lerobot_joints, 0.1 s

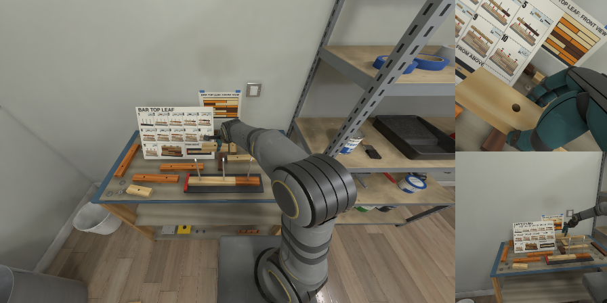R joints -32 11 -11 106 -2 24 29, 512 201 223, 0 24 -97, 100 0 0, 34, tips 13 15 105, 18 62 105, 3 63 105. Torso joints 591. Base. Head 0 47. Camera 19 159 713, 68 0 -73, 0 -100 0
{"j1.pos": -32.0, "j2.pos": 11.0, "j3.pos": -10.6, "j4.pos": 106.1, "j5.pos": -2.0, "j6.pos": 23.9, "j7.pos": 28.6, "grip.pos": 43, "thumb_x.pos": 12.8, "thumb_y.pos": 15.4, "thumb_z.pos": 104.6, "index_x.pos": 18.3, "index_y.pos": 62.1, "index_z.pos": 105.3, "middle_x.pos": 3.5, "middle_y.pos": 62.8, "middle_z.pos": 105.5, "t1.pos": 590.6, "forward.pos": 0.0, "left.pos": 0.0, "turn_left.pos": 0.0, "pan.pos": 0.0, "tilt.pos": 46.9}

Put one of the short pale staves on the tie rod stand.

{"j1.pos": -42.2, "j2.pos": 8.4, "j3.pos": -11.7, "j4.pos": 104.4, "j5.pos": -13.6, "j6.pos": 29.8, "j7.pos": 45.6, "grip.pos": 24, "thumb_x.pos": 14.7, "thumb_y.pos": 38.2, "thumb_z.pos": 98.6, "index_x.pos": 17.6, "index_y.pos": 46.5, "index_z.pos": 101.4, "middle_x.pos": 3.6, "middle_y.pos": 54.3, "middle_z.pos": 103.3, "t1.pos": 590.6, "forward.pos": -0.1, "left.pos": -0.2, "turn_left.pos": 0.0, "pan.pos": 0.0, "tilt.pos": 46.9}
